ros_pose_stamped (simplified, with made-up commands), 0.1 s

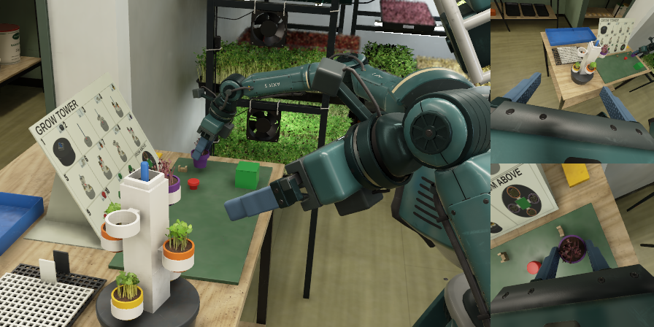R 485 -680 69, 39 -16 -91, -38 -93 0, 49. L 384 271 439, 63 -54 -56, -66 -75 0, 110. Base. Camera 447 863 737, -5 -91 -41, -100 3 4
right_pose: {position: {x: 0.4848, y: -0.6804, z: 0.0691}, orientation: {x: 0.958, y: -0.188, z: 0.210, w: 0.042}}
right_gripper: {position: 0.0489}
left_pose: {position: {x: 0.3842, y: 0.2705, z: 0.4390}, orientation: {x: 0.827, y: -0.311, z: 0.440, w: 0.163}}
left_gripper: {position: 0.1100}
base: {forward: 0.0000, left: 0.0000, turn_left: 0.000}

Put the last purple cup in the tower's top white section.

right_pose: {position: {x: 0.4844, y: -0.6737, z: 0.0991}, orientation: {x: 0.960, y: -0.180, z: 0.210, w: 0.040}}
right_gripper: {position: 0.0472}
left_pose: {position: {x: 0.3840, y: 0.2707, z: 0.4391}, orientation: {x: 0.827, y: -0.311, z: 0.440, w: 0.163}}
